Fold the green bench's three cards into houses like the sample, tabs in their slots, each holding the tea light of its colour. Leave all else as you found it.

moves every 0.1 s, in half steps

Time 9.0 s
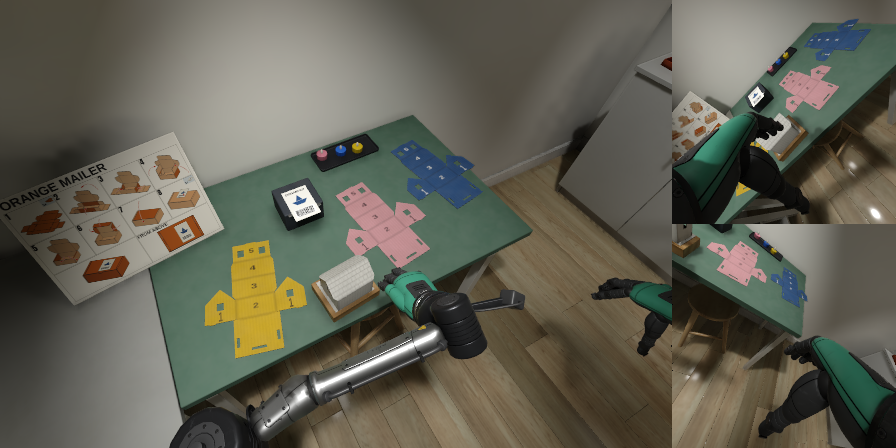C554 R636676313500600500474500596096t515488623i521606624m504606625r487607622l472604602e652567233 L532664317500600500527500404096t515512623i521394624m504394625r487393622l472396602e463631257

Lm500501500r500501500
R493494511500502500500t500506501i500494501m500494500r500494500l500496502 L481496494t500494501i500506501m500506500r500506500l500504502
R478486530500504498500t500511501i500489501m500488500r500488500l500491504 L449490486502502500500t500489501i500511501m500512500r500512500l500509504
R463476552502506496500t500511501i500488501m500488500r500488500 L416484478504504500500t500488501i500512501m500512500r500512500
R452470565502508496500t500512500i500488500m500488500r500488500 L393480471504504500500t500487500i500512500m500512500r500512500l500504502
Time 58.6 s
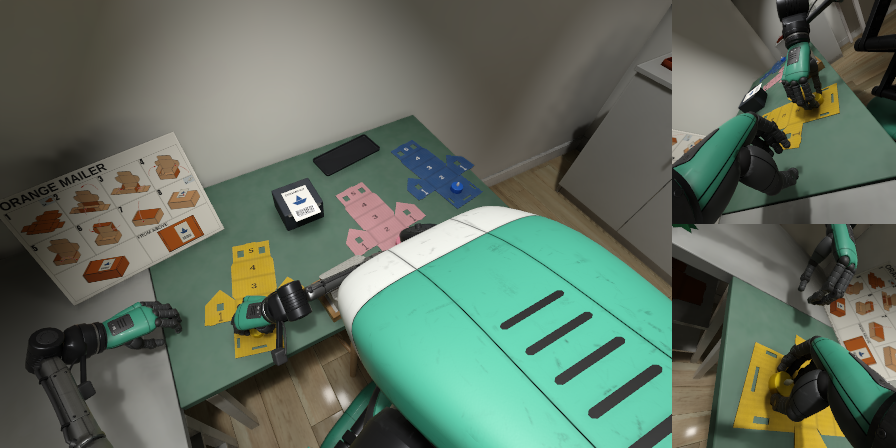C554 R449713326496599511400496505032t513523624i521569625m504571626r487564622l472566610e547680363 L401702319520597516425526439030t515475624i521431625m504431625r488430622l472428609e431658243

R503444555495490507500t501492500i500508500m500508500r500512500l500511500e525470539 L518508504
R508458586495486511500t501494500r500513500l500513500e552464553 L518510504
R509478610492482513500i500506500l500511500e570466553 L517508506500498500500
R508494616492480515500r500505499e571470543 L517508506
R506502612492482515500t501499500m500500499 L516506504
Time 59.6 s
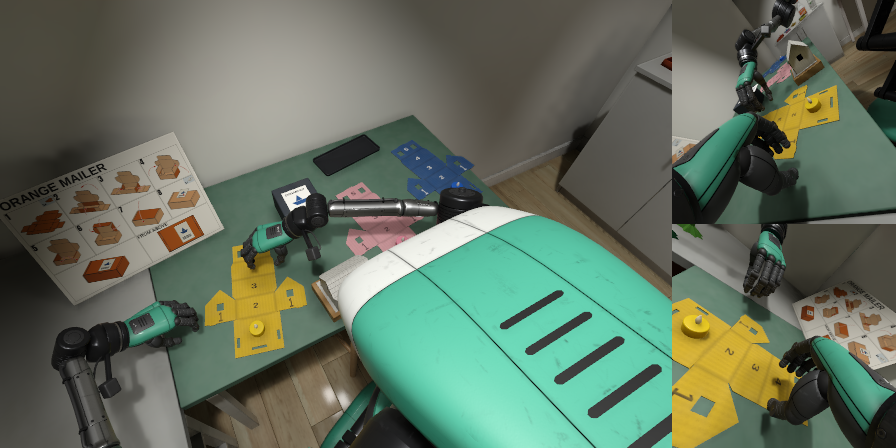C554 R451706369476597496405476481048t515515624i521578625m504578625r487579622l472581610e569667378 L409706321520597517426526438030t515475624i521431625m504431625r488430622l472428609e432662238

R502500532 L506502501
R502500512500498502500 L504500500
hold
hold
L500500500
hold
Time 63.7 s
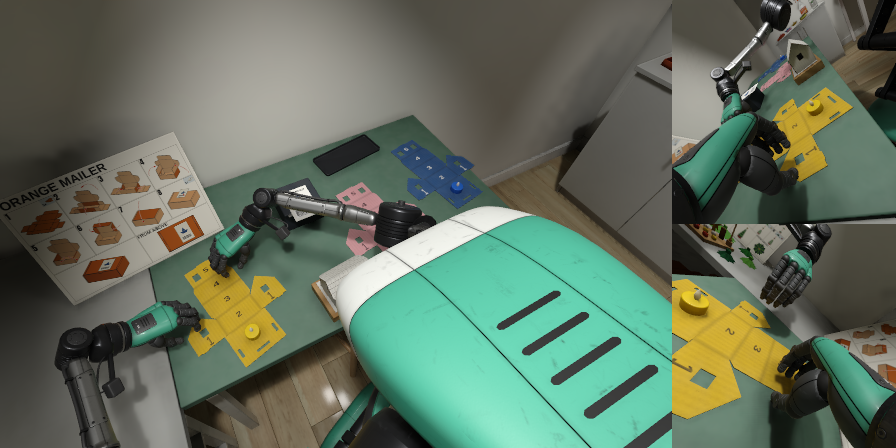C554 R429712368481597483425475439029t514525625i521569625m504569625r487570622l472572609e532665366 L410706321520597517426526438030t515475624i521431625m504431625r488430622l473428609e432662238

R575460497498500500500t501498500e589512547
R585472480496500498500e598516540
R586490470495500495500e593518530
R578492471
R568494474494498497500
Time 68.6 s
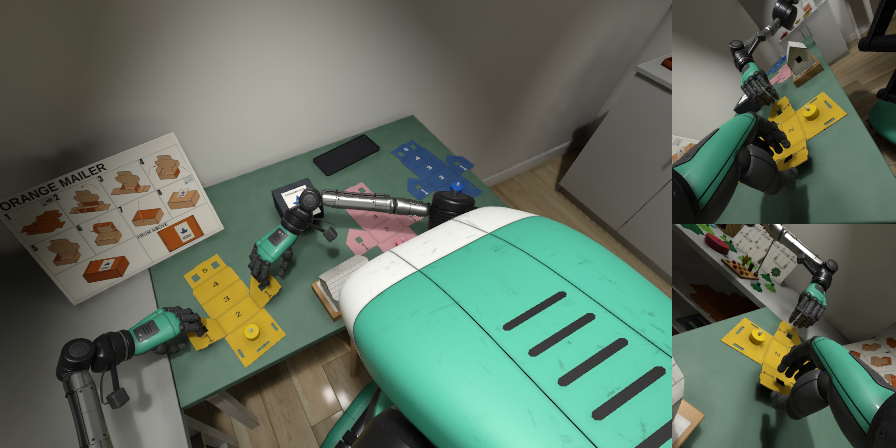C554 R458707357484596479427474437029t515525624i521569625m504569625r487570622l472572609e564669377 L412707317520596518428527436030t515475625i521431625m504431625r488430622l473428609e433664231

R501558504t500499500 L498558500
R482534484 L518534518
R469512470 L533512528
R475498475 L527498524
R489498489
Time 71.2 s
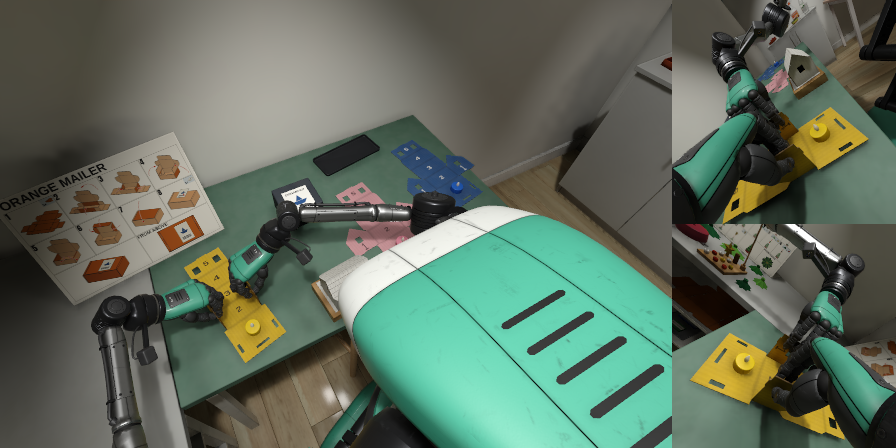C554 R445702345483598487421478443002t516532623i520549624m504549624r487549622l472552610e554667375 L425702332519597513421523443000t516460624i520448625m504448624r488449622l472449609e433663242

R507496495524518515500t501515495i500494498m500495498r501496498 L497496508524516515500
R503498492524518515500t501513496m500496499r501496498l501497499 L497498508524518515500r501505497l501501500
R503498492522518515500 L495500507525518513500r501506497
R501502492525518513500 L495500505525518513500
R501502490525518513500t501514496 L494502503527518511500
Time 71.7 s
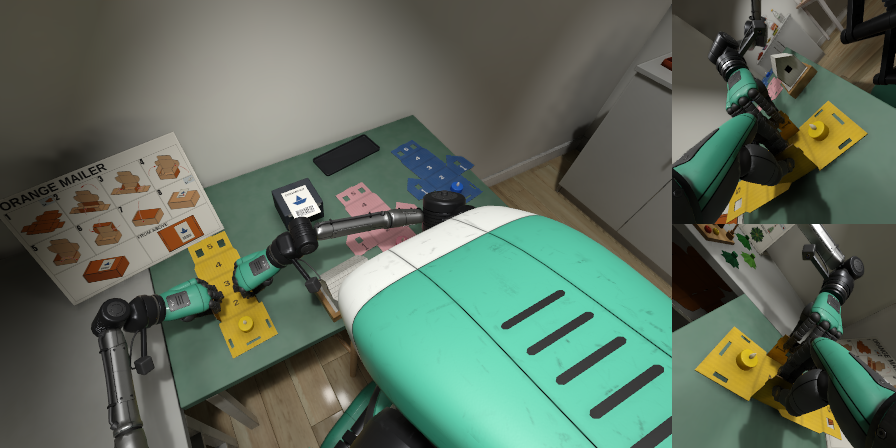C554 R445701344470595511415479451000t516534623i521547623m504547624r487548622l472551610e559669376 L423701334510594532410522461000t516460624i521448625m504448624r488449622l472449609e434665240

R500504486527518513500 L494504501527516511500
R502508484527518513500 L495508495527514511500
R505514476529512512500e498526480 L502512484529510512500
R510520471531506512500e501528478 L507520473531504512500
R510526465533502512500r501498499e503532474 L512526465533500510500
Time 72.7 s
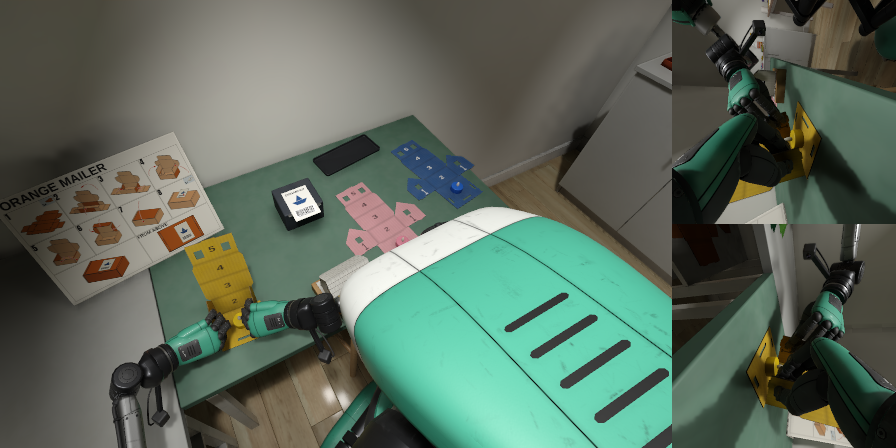C554 R449711333456569558414484452000t513535623i521547623m504547624r488548622l473550610e561683364 L426710325497568574403515482000t513461624i521449625m504448624r488450622l472447610e442674216

R503518494510500503500 L503522494508498501500
Rl500499499 L500512498t505485495r500504498l500503499
Rt505514496i500493498m500494498r500499500l499499500
hold
hold
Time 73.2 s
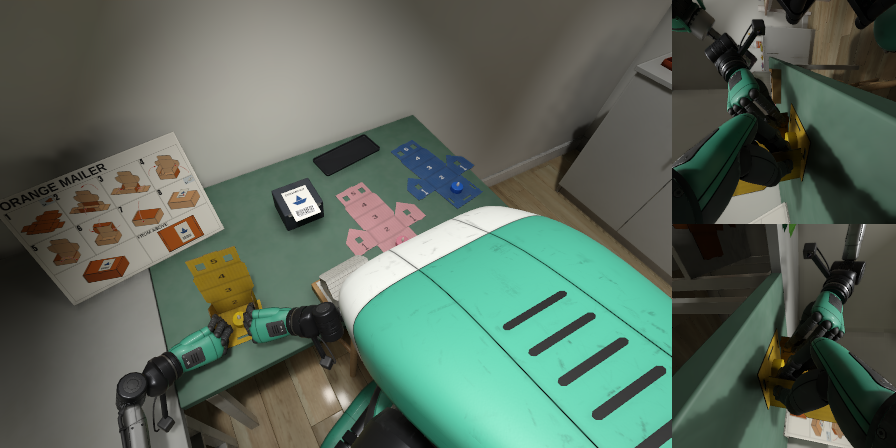C554 R449713332455565561414486451000t514535623i521547624m504547625r487548622l472550610e562684363 L426712324495564576403514482000t513461624i521449625m504448624r487451621l472447610e443675215

Lt506485495m500503498l499503499
R502502502500498502500 L500506502
R504504502500494502500 L502506502499494496500
R504504500498492500500t506515495 L504506500
L502506500t507485495i499506498l498503499
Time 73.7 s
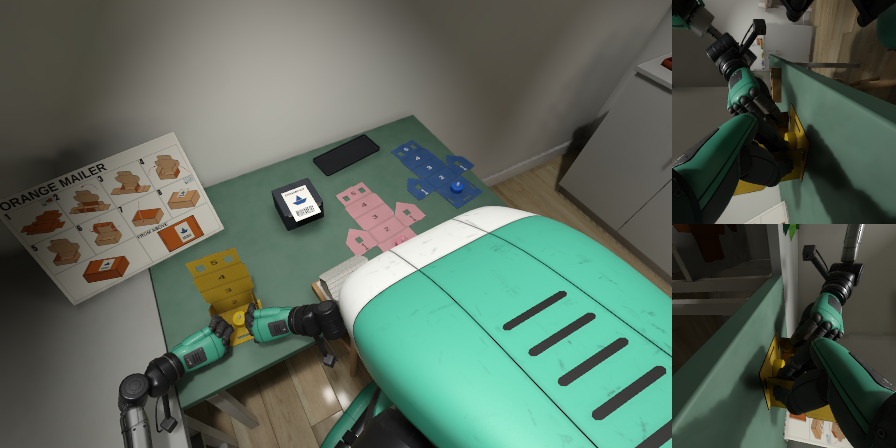C554 R450713332452565559416485448000t514534624i521547624m504547625r487548622l472550610e563684364 L426713324494564576403514480000t513462624i521449625m504449623r487452621l472447610e444676214

Ri499493497r501497499 L500504502498498498500
R500500500
hold
Rt506523490i499489494m501492495l499499499 L498506500t508477490i499510495m501505498r501503499l499504499
R500502500t507528488i499486493m501491495r500497498 Lt509472487i499513493m501506497
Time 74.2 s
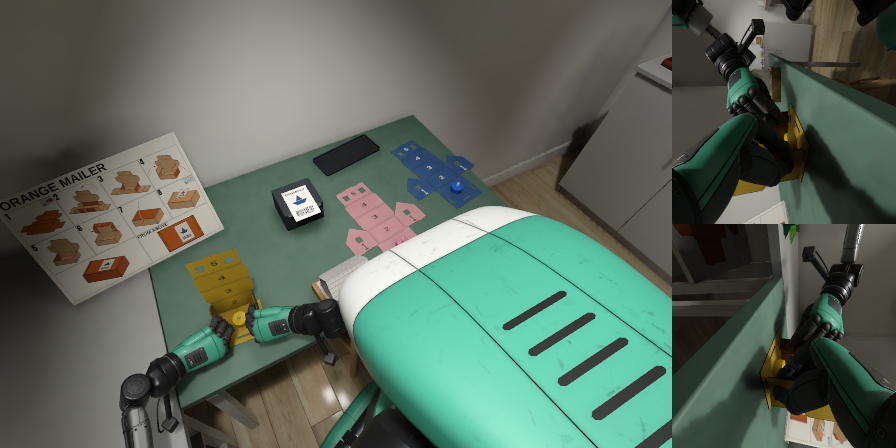C554 R450713332452566558416485448000t515534623i521546624m503546625r488547622l472550610e563683364 L426713325493564576403514480000t514461624i521449625m504449623r487452621l471447610e444676214

R498506500t507530487i498485492m502490494 L498508498499500496500t509471487r501504498
R500508498l500499500 L500512498i498513494m500506497
R500510498i498484492r501499499 L500516498
R500512500 L500516498r501502499
R500514500 L498516500t510472487m501507497
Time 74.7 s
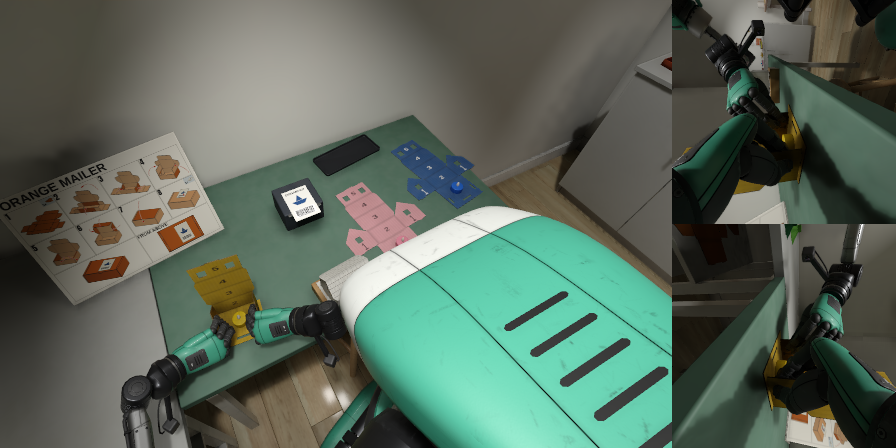C554 R450714332452565559416485448000t515535623i521546624m504547625r488546621l472550610e563684364 L427714324494564577403514480000t513460624i517449625m504449623r488453621l470447610e444676214

R500514500500502500500 L498518502
R498516502t508529487m501489494r500499500l501498499 L498518502
R498518502 L498520502
hold
Lt512473487m500507496r500502499l502505498
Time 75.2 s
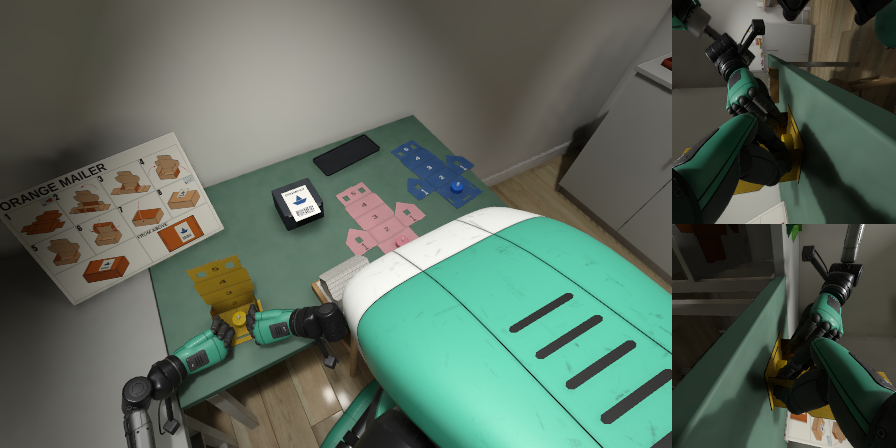C554 R450715332452564560416485448000t514535623i521546624m505546625r488546621l471550609e563684363 L427714324493563577403514480000t512460623i517449624m504449624r488452621l469447610e445676214

hold
hold
R500508500t505515495i499491496m500494497r500499500l501499500 L500508500t507486495i502508497m501504498r500501500l501502499
R500502500t501500500i500499500m500499500r500499500l501500500 L500498500t500500501i500501500m501500500r501500500l500500501
R498500500t500499500i500501500m500501500r500501500l500501500 L500496500t500501500i499499500m500499500r500499500l500499500
R500500500498500500500t500499500i500503501m500502500r500502500l500502500 Lt500501500i499498500m500498500r500498500l500498500
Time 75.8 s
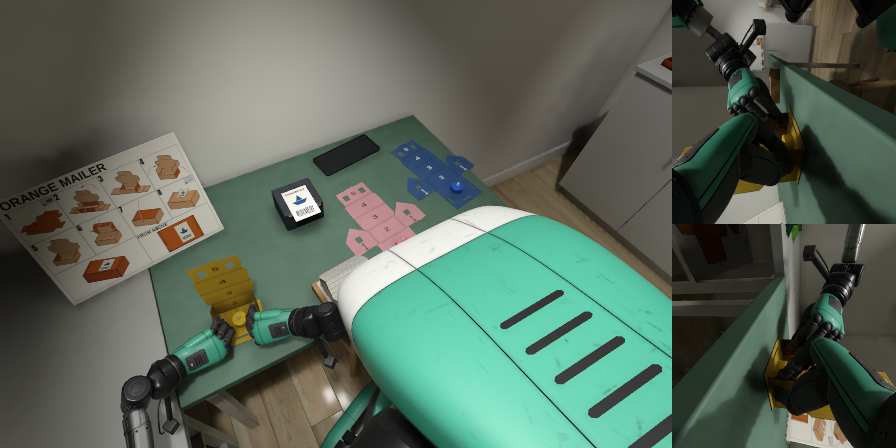C554 R450714331453565559416486448000t514533624i520547624m505547625r488547621l471551610e563685363 L427714324494565576403515480000t512463624i517448625m504447624r488451621l470446610e444676213

R500500500t500499500i500503500m500502500r500504500l500503500 Lt500501499i499498500m500498500r500497500l500498499
R500498500t501499500i500506501m500503500r500504500l500504500 L502496500t500502500i500497500m500497500r500497500l500497500
R502486496498500500500t501492500i500515500m500513500r500509500l500512500 L502488496498500498500t501509500i500489501m500492500r500487500l501489499
R505472491496502500500t501489500i501520500r500514501l500515500 L503474488496500498500t502509500i501490500m500490501r500489500l501487499
R508450483494504499500t501493500i501515500m499511500r500511500l501510500 L507454479492498497500t502506500i502492500m500491501l501492499
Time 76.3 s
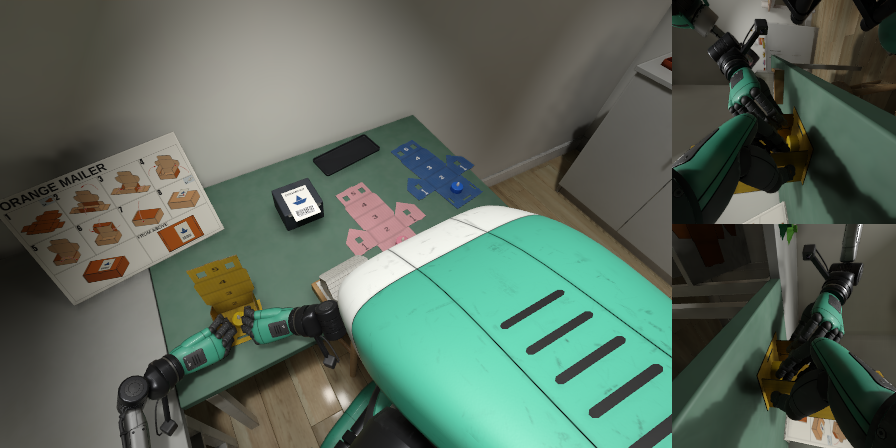C554 R450711330453567558415485449022t515524624i521562625m505560625r488559622l472565610e563684363 L427710322495566575403516479018t513471624i517438625m504438625r488439621l471434609e444675212

R511436477490506499500t500499500i501507500m499507500r500508500l501506499e479492505 L507440473489496495500t502502500i502496500r500494500l501496500e484462466
R515426478482512498500t500504500r500505500 L500434468483492490500i503498500l501499500
R520426484476520497500t500505500i500499500l500501500 L490440467476486483500
R522442501474528501500 L473460471473482476500
R522464519473536503500 L460482479471480474500i501500500
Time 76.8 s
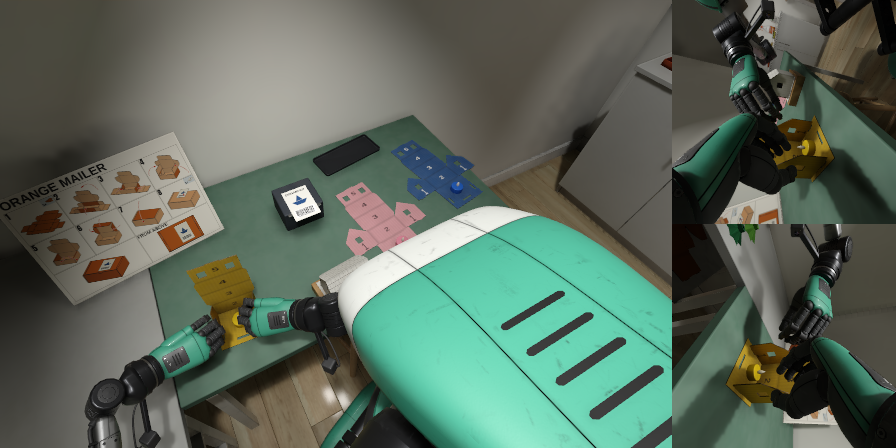C554 R455695327462577552408477467022t515528624i521565626m504565625r488566622l472568609e559684363 L425697314497579561409524465022t515472624i520435625m504435625r488434621l472432609e440666206

R521478529471538503500 L451500486469480472500
R520478531471538503500 L451506490467480472500
R520478531473538505500 L452516496465480473500
R522478531473540505500 L453524502465480477500
R522478531473540503500 L455536508466482480500
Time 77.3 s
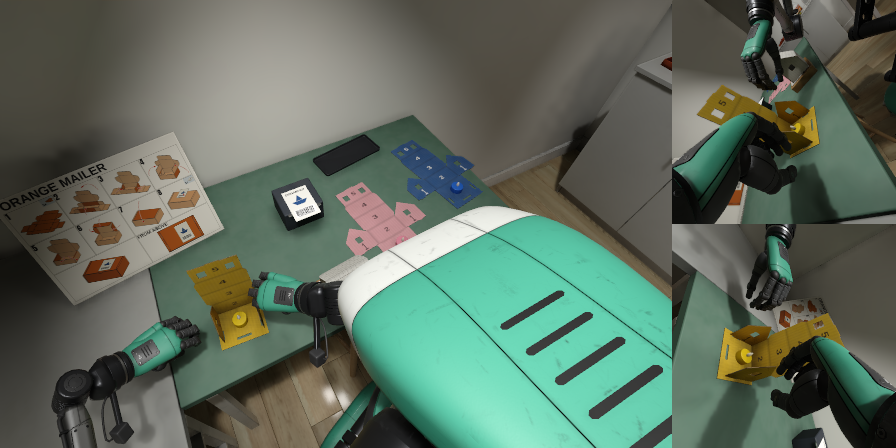C554 R461690335476588541405470506022t515528624i521565626m504565625r488566622l472568609e560688358 L413702312509593536424530442022t515472624i521435625m504435625r488434621l472432609e435664215

R522478531473538503500 L456542513466484482500
R522480533473538503500e494508487 L462542515470486484500
R520482531475536503500e494506487 L470534514475488487500
R514486518484524502500 L483522508485492494500
R505494505
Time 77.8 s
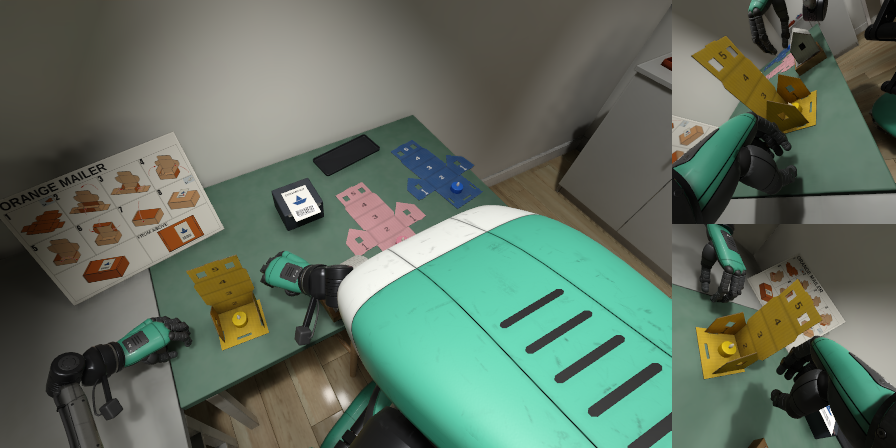C554 R466686340483594529411473537022t515528624i521565626m504565625r488566622l472568609e559691354 L405710314517597517433525429022t515472624i521435625m504435625r488434621l472432609e433664230

hold
R500500500
Li500499500
Lt515496501i501489502m500495502r500499501
Lt539477492i502463498m500481505r499487503l499496500
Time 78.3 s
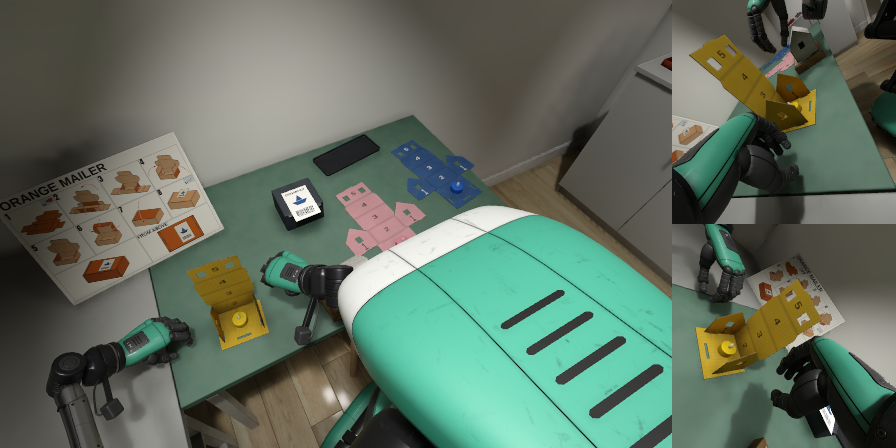C554 R466686341483594529411473537022t515528624i521565626m504565625r488566622l472568609e559691354 L405710314517597518433524429025t523470625i522428626m504432626r488433622l472432609e433664229

Lt549458477i504440486m500448500r497464501l494482498
Lt536444461i505438472m500424480r496437487l490462490
Lt504443455i503464479m501441478r496441478l489457482
Lt493464469i501484487l493468482
Lt489483487i500494494m501490491r499486489l499486489
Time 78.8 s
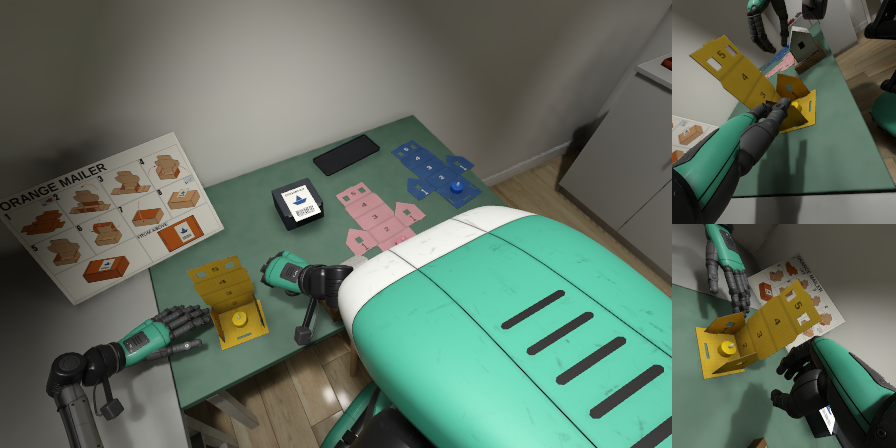C554 R466686340483594529411473537022t515528624i521565626m504565625r488566622l472568609e559691354 L406710314517597518433524429027t562399575i526361602m504354609r483362604l460383592e433664229

Lt493497500i501500500m500503502r500494494l500492493
Lt494507510i502508507m500550519r501523514l501504503
Lt489515516i502522517m500597499r505577512l506543516
Lt481520516i502526517m501595457r507601475l515579495
Lt479516511i501519512m502556442r506573441l515572462
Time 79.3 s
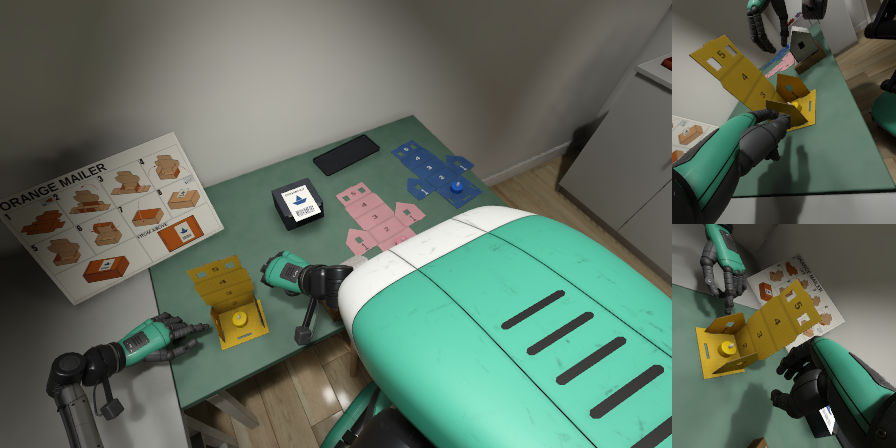C554 R466686340483594529411473537022t515528624i521565626m504565625r488566622l472568609e559691354 L406710314517597518433524429000t543414592i529383618m505456592r489453600l465447597e433664229

Lt486509504i500510505l516535450
Lt494503499i500504502l506506472
Lt498503500m500500493
R498498504500502500500t500497500i500503500m500503500r500503500l500503500 L502500502m500499495r500499498l500500497
R485494522492512497500t500491500i500509500m500509500r500509500l500509500 L503502508496500503500l500499497
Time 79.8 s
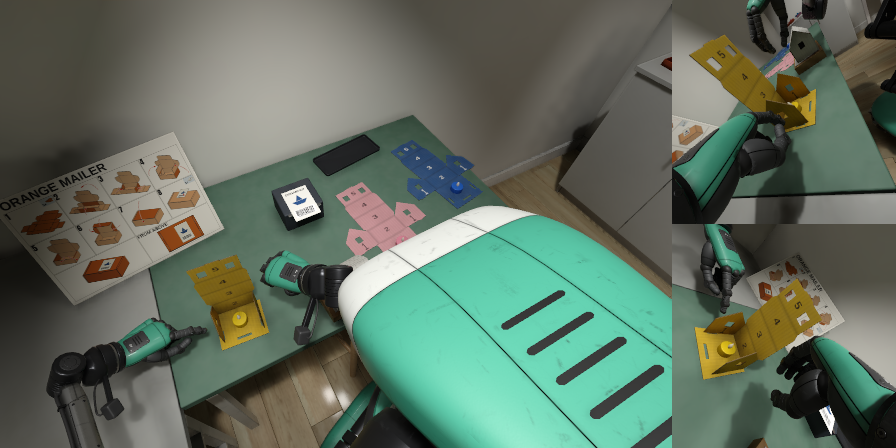C554 R465686341484594529412473538025t515527624i521567626m504567625r488568622l472569610e559691354 L406710314516597517433524429000t532422594i529390621m505460564r490462559l478463556e433664229

R472490545484524496500t500486500i500514500m500514500r500510500l500514500 L502506514493500507500
R465488558479530493500t500483500i500517500m500515500r500512500l500517500 L502508520491498509500
R462488562479532493500t500484500i500516500m500516500r500513500l501513499 L503510521491498509500
R462488560479532493500r500513500e443476503 L506510519491498509500
R462488560479532493500l500504499e447462524 L506508517491500509500
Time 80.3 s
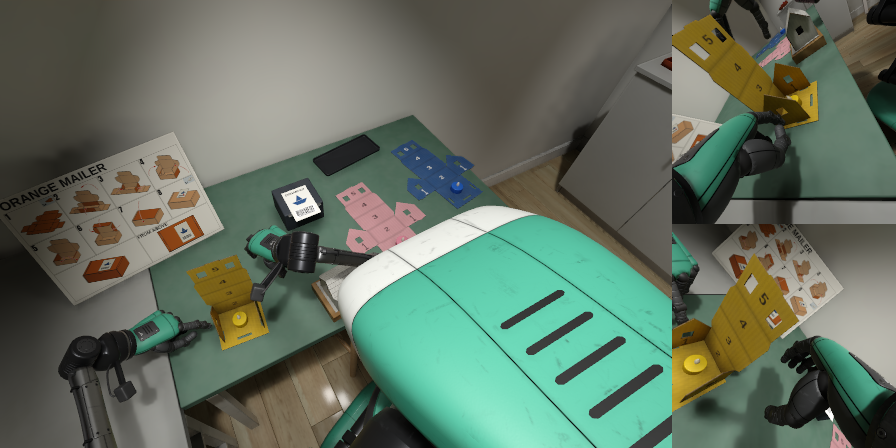C554 R457683355496599514424487564068t515505624i521589626m504588625r488587622l473589609e546688352 L406713318509599510433513427000t532422594i529390621m505460564r490462559l478462555e433663233

R463486558481532494500l500501500e451448536 L504508517491500509500
R459486555481532494500l500501500e451442538 L506508517493500507500
R448486546480532496500l500501500e446436530 L506508513493498505500
R436488530480532496500e437432520 L507506509495498505500
R423490507486530496500e429424507 L505502509498500504500
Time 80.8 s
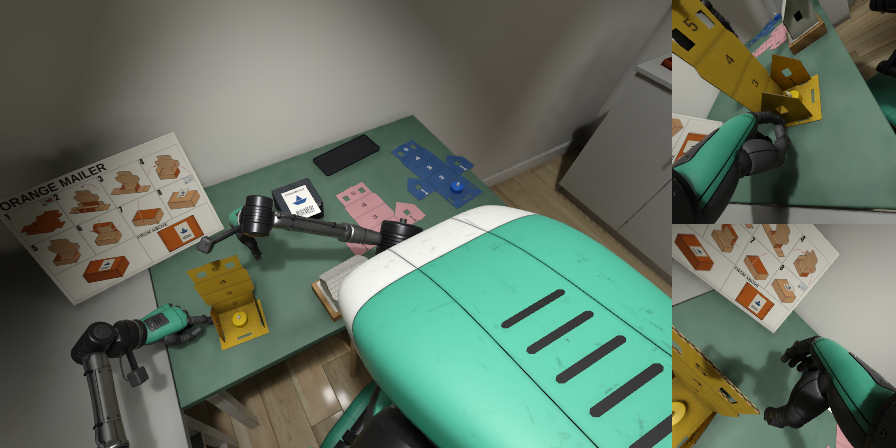C554 R444680366503600497445504584070t515504624i521589626m504589625r488589622l473591609e532673360 L407715322503600504433505426000t532422594i529390621m505460564r490462559l478462555e432663236

R415494485490526497500e426420497 L505506507498500502500
R417494472492522497500e429422485 L503510504
R427496471494518499500e437434472 L502516500
R439496472496514500500e450446468 L502520500
R453498476498510500500e459454471 L502518500
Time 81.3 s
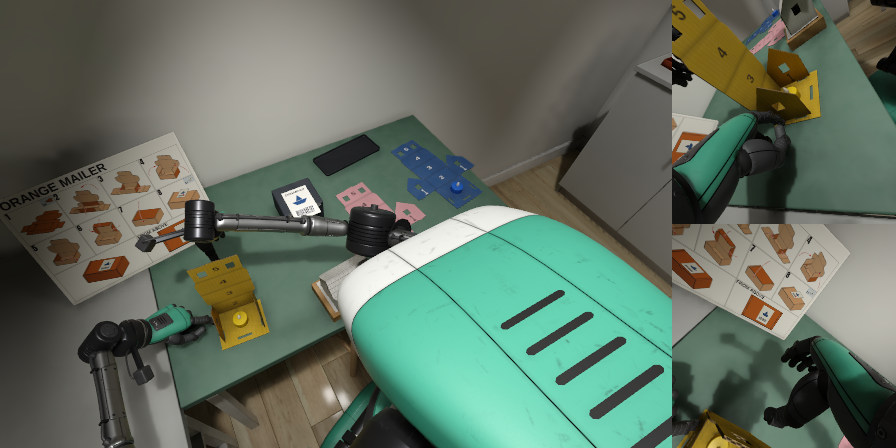C554 R425679360505599491461511591070t515504624i521589626m504589625r488589622l473591609e515654355 L408718323503600503433504426000t532422594i529390621m505460564r490462559l478462555e433664237

R471500486498506500500e476472483
L500504500
R500500500500500502500 Li500502501
R502498500
hold
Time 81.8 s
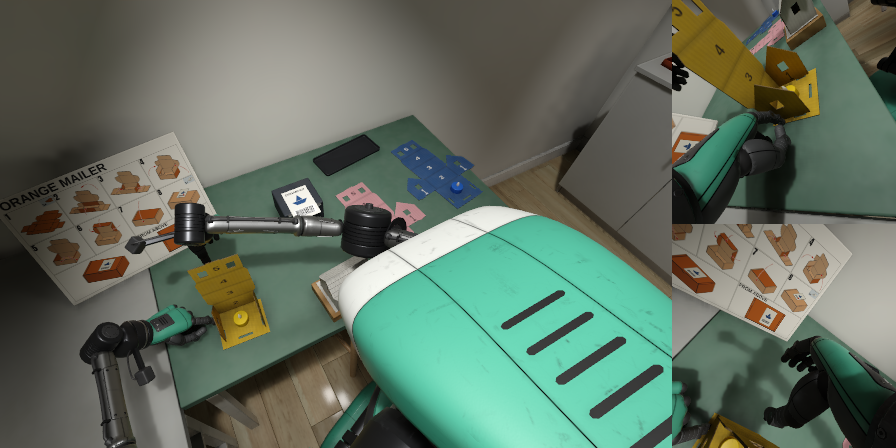C554 R423679359504599490462511592070t515504624i521589626m504589625r488589622l473591609e512651353 L408719323503600504433505426000t532422594i529389621m505460564r490462559l478462555e433664238

R500500496 Li499502501
R509502477496500498500e503498506 L500504498
R520506456494500497500e508494515 Li499503501
R527510445492500497500e510492519
R527512443490500497500e510490517
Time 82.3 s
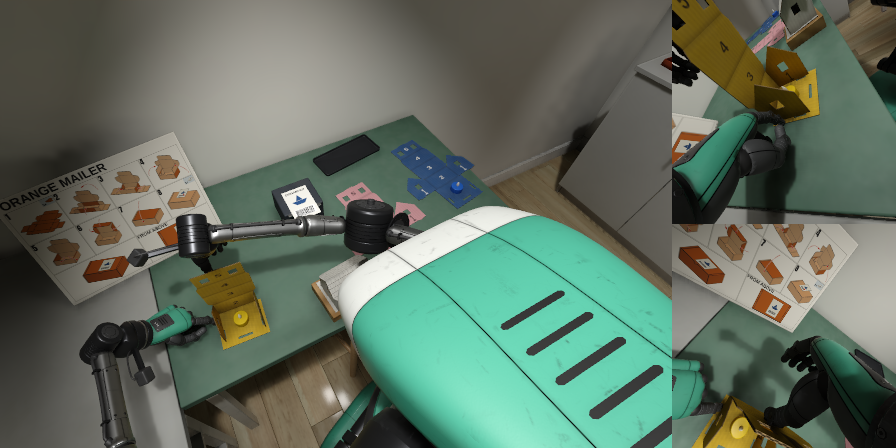C554 R427681350506599486463515592070t515505624i521589626m504589625r488589622l473591609e514650356 L408719323504600504433505426000t532422594i529389621m505460564r490462559l478462555e433664238

R525520443489500495500e506492513
R523528446487498494500e506490513 Li499503501
R520538450485498494500e505492511
R517544458483500494500e505494509 Li499503502
R511554475483500492500t500498501e504508502 Li499503502
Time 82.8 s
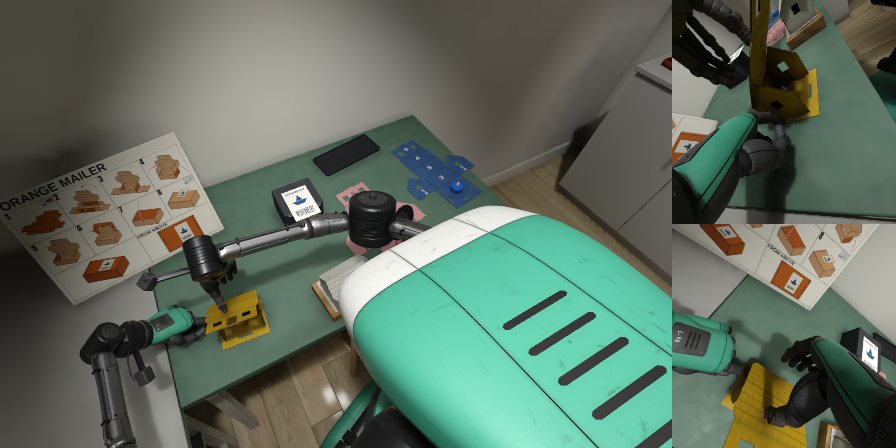C554 R432690337510596474463528589069t515505624i521589626m504589625r488589622l473591609e515648359 L408719323504600504433505426000t532422594i529389621m505460564r490462559l478462555e433664238

R503558490483500492500e504520499
R500556502485500492500e505524495 Li500502501
R498548504490500497500t500502500e505520495 L499502494
R500534498498500500500 L499488472504500497500
R505524491504500502500t500505500 L501474446511500489500i500502500
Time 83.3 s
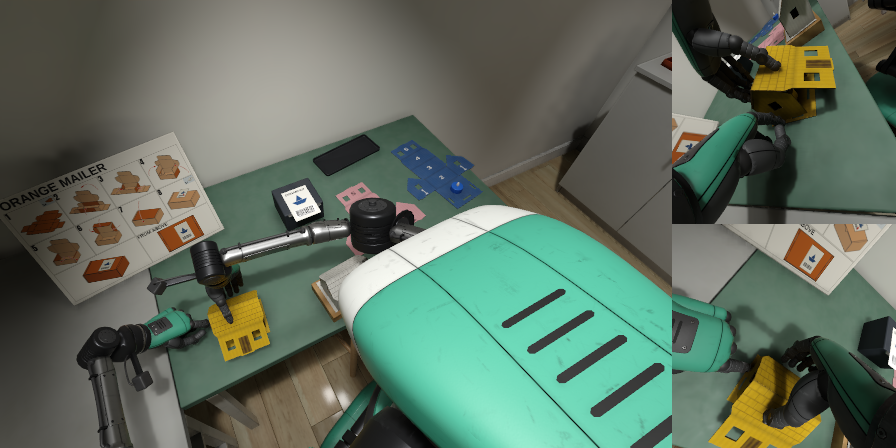C554 R433701336514593466465537586073t515502624i521589626m504589625r488589622l473591609e516653358 L408718319506600506433508426000t532422594i529391622m505460564r490462559l478462555e433664235

R506512485511500505500 L506470422518500484500i500502500
R506510483515500506500t500504500 L511478411518502482500i500499499e508496406
R506506487512500503500t500504500 L521482408516508484500
Ri500499500m500499500r500496500l500497501 L532478417514514486500
R500498502492500497500t500501500r500495500l500496501 L553474446509518489500
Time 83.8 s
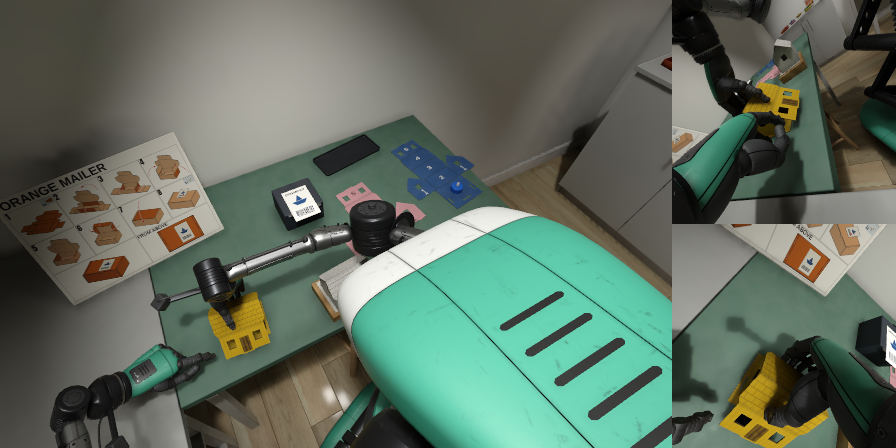C554 R434703334511596473464530588070t515505624i521590626m504590625r488588622l473589609e517654358 L414711299519596519431527433000t532422594i529391621m505460564r490462559l478462555e435663213

R499496506481500494500 L569474476505516493500
R497494508477500491500r500501500 L573478509
R497494508479500491500t500501500r500500499l499502499 L567486528498498500500
R498494504487500494500i500501500 L550506536496486503500
Rr500500499 L532522534493478505500
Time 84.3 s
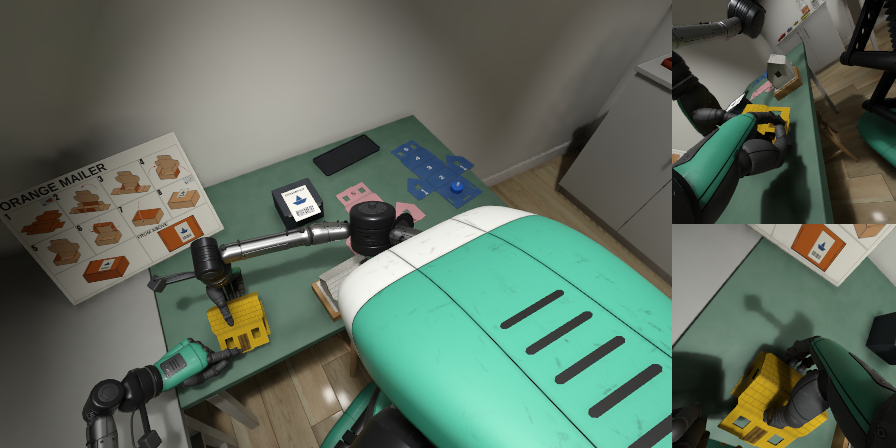C554 R433701335517589458466546582072t515503624i521590626m504589625r488587621l473583611e516654357 L429709303519597518431526432000t532422594i529390621m505460564r490462559l478462555e437663207

Rr500499500 L512530530496482503500
Rt500503501i500499500 L499530526
L491526523
Rt499500500m499500500r500503500l500505499 L489520521e495508524
Rt500499500 L491512521
